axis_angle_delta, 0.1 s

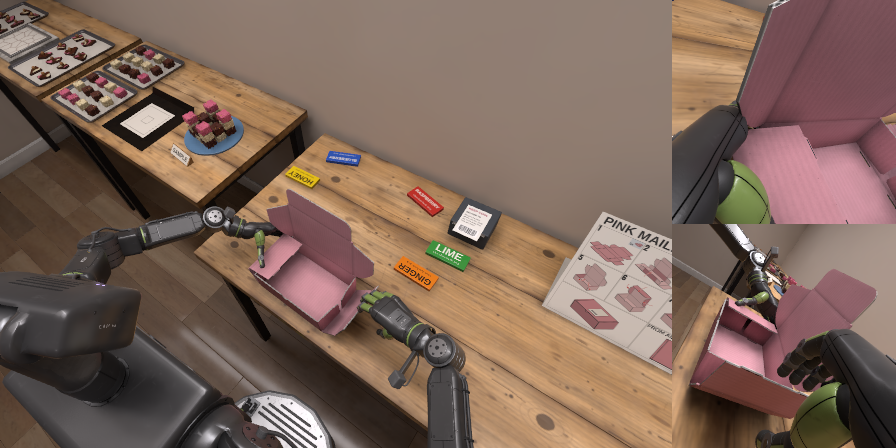R 423 -203 946, 9 46 -88, 27 84 47, 55, tips 15 12 124, 21 81 125, 4 82 125, -13 82 121, -28 85 109. L 496 144 872, -25 -83 -50, -97 21 12, 96, tips 15 27 114, 21 -120 116, 4 -120 117, -13 -121 113, -29 -117 92. Base. Camera 97 -395 1842, 47 38 -80, 55 -83 -8

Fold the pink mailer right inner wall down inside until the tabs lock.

right position: -1.0 -1.0 -1.1; rotation: 0.79 -0.28 0.55 9.1; gripper: 5.5; thumb: 0.0 0.0 0.0; index: 0.1 0.0 0.0; middle: 0.0 0.0 0.0; ring: 0.0 0.1 0.0; little: 0.0 0.1 0.0
left position: 0.0 0.0 -0.5; rotation: 0.16 -0.99 0.01 1.6; thumb: -1.3 -0.5 0.1; index: 0.0 0.0 0.0; middle: -0.1 0.0 0.0; ring: 0.0 0.0 0.0; little: 0.0 0.0 0.0
base: 0.0 0.0 0.0
